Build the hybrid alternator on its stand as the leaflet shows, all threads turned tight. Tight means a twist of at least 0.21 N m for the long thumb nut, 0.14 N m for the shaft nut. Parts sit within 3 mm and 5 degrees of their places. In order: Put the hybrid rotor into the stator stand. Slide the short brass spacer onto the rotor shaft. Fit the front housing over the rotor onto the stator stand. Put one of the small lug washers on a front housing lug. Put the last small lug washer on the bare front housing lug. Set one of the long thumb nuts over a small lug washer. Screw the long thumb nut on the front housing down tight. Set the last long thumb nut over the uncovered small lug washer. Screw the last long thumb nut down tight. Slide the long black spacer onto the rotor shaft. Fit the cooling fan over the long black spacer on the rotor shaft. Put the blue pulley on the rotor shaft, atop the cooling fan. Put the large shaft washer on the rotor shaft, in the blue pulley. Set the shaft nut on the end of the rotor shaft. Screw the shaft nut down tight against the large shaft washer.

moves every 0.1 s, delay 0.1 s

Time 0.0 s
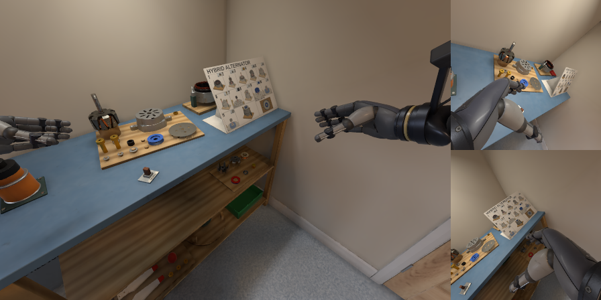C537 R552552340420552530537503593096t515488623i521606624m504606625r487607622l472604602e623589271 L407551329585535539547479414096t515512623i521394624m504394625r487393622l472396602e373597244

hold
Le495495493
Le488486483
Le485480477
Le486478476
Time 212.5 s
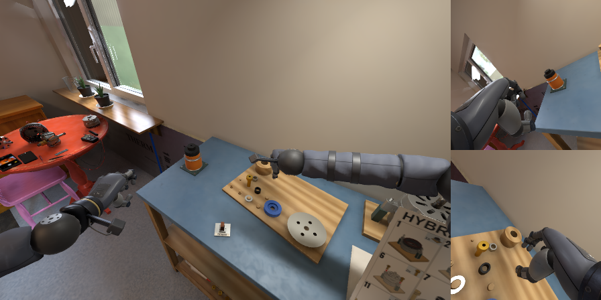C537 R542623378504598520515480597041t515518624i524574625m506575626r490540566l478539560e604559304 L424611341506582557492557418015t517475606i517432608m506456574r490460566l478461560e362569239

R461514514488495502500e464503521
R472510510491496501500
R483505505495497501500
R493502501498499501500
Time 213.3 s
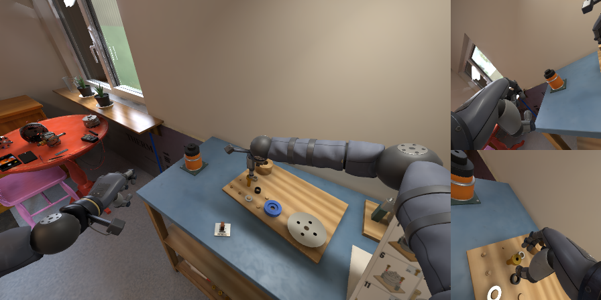C537 R523630383500600500507500600041t515518624i524574625m506575626r490540566l478539560e586561314 L424611341506582557492557418015t517475606i517432608m506456574r490460566l478461560e362569239

R500516499
R500518499
R500516500
R500510500
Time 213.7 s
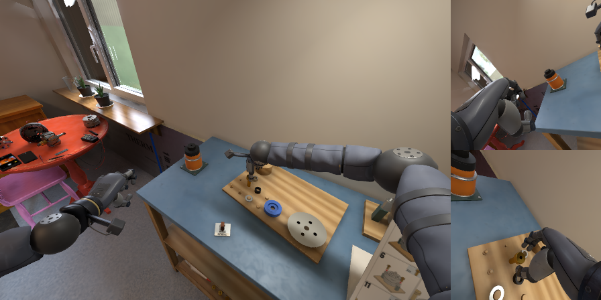C537 R523635383500600500507500600041t515518624i524574625m506575626r490540566l478539560e586564314 L424611341506582557492557418015t517475606i517432608m506456574r490460566l478461560e362569239

hold
hold
Rt500505500i500497501m500495500
Ri500496501m500494500
Rt500505500i500495500m500494500
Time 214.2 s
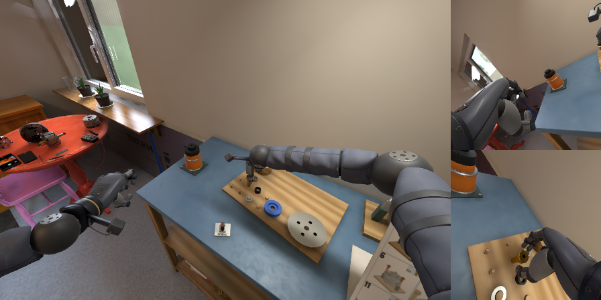C537 R523638383500600500507500600040t515519624i524574625m506574626r490540566l478539560e585565314 L424611341506582557492557418015t517475606i517432608m506456574r490460566l478461560e362569239

Rt500504500i500493500m500494500
Rt500504500i500493500m500494500
Rt500504500m500494500
Rt500504500i499493500m500494500
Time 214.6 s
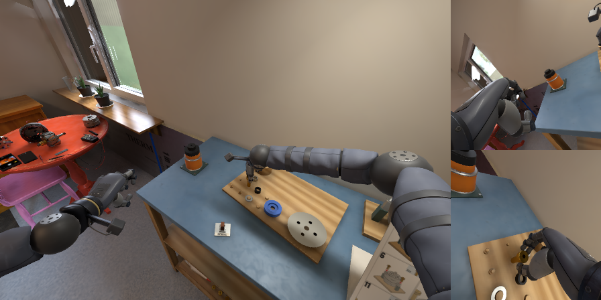C537 R523638383500600500507500600026t515525624i524566626m506566626r490540566l478539560e585565314 L424611341506582557492557418015t517475606i517432608m506456574r490460566l478461560e362569239

Rt500499500i499498500m500494500
Rt500505499i499496499m500498499
Rt501514496i499494497m500495497r500500497l501500498
Rt502523494i499491497m500493496
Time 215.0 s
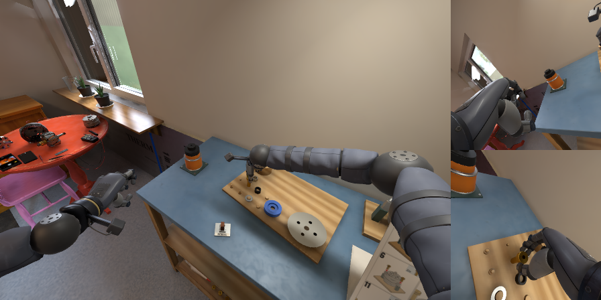C537 R523637383500600500507500600023t515525625i524563626m506561626r490540566l478539560e585565314 L424611341506582557492557418015t517475606i517432608m506456574r490460566l478461560e362569239

Rt502523493i499490497m500491496r500500497l501500497
Ri498489496r500500497l501500497
Ri498488496m499490495r500500497
Rr500500497l500500498
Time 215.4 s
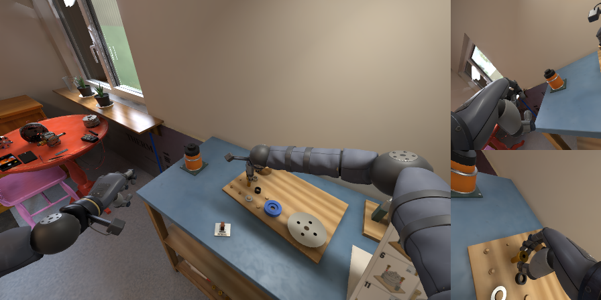C537 R523638383500600500507500600020t516528624i524563626m507562625r490540563l479539557e585565314 L424611341506582557492557418015t517475606i517432608m506456574r490460566l478461560e362569239

Rr500500497l500500498
hold
R500498499m500490496r500501497l500501498
R500492499
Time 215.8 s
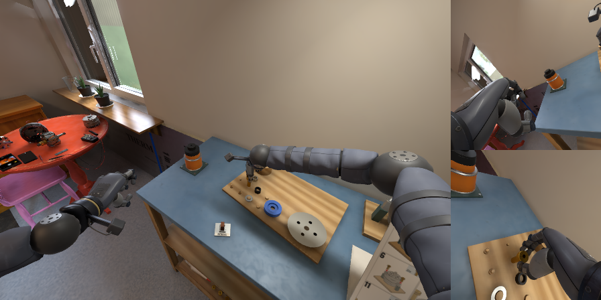C537 R523638383500600500507500600019t516528624i524563625m506561625r491540559l479539554e585565314 L424611341506582557492557418015t517475606i517432608m506456574r490460566l478461560e362569239

R500485500
R500482500t501521493r499501498l500501498e502489500
R502479500e504486499
R507472498e510484496
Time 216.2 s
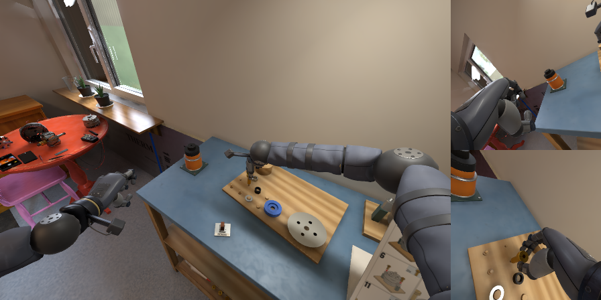C537 R523633383500600500507500600020t516528624i524563625m506562625r490541557l479541552e586563314 L424611341506582557492557418015t517475606i517432608m506456574r490460566l478461560e362569239

R515466495500499500500r500502499l500501499e517484493
R527466491e528483485
R538470487500499500500e535486479
R544476484500498500500e538488474
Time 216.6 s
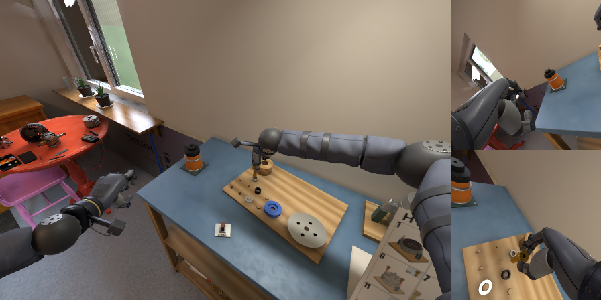C537 R530620381500600500506500600020t515528624i524563625m506562625r490543556l478542551e594556310 L425612341506582557492557418015t517475606i517432608m506456574r490460566l478461560e362570239

R546483483499497500500
R547488482499497500500
R548491482500496500500
R549493482500496500500
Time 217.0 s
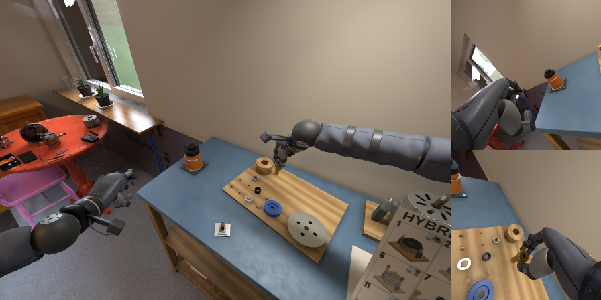C537 R550611374500600500502500600020t515528624i524563625m506562625r490543555l478542550e611552297 L424611341506582557492557418015t517475606i517432608m506456574r490460566l478461560e362569239

R549494482500496500500
R548496482499495500500e526500460
R548497481499494500500
R549497481500494500500
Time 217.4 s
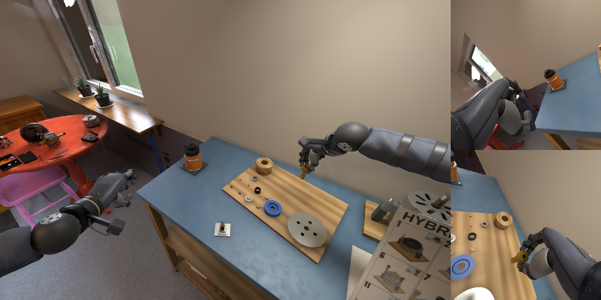C537 R572609366500600500495500600020t515528624i524563625m506562625r490543555l478542550e625553280 L424611341506582557492557418015t517475606i517432608m506456574r490460566l478461560e362569239

R549497482500494500500
R549498482500493500500
R548498481500492500500
R548497481499491499500
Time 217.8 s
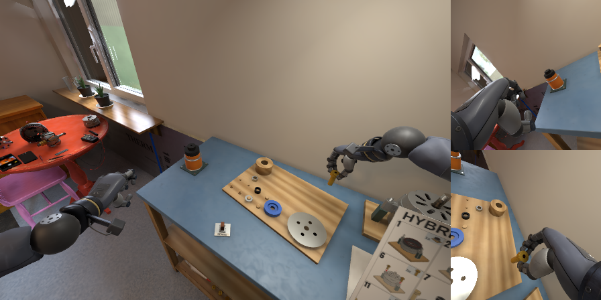C537 R594608358500600500485500599020t515528624i524563625m506562625r490543555l478542550e633556262 L424611341506582557492557418015t517475606i517432608m506456574r490460566l478461560e362569239

R549497481499491499500
R548496481500490500500
R547494481500489500500
R544492482500489500500
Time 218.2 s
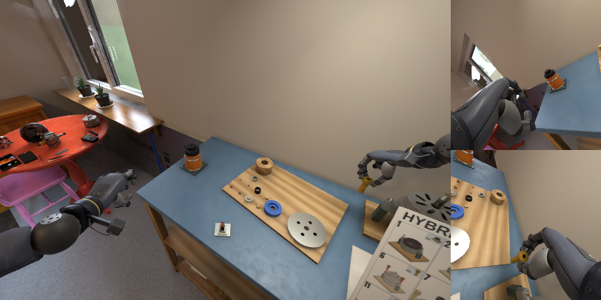C537 R616606350500600500472500596020t515528624i524563625m506562625r490543555l478542550e636558249 L424611341506582557492557418015t517475606i517432608m506456574r490460566l478461560e362569239

R539490484500490500500
R528491489500493499500
R517493493500495499500
R508496496
